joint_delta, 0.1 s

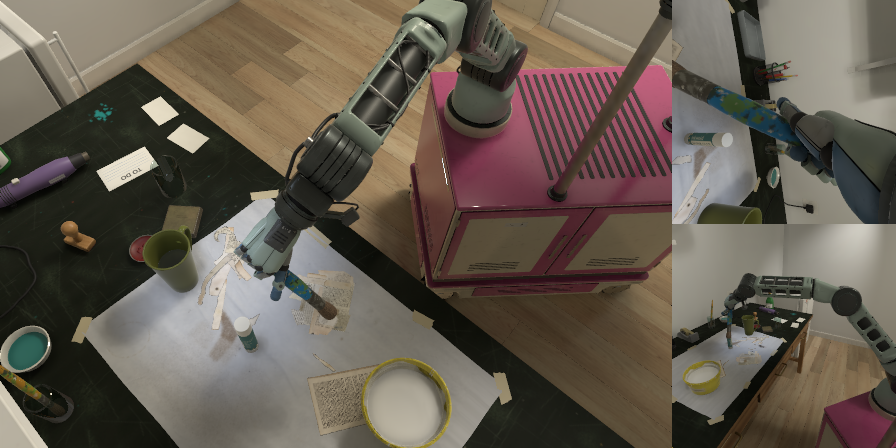R joints -50 41 10 52 -35 44 -9, 827 609 259, 53 -19 -83, 37 93 3, 0, tips 54 81 66, 18 34 59, 5 35 45, -11 36 44, -24 38 44. Camera 710 982 960, -2 -53 -85, -100 4 0

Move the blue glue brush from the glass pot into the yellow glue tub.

R479515515485515486517500t500499501i500501497m500501499r500501499l500501500
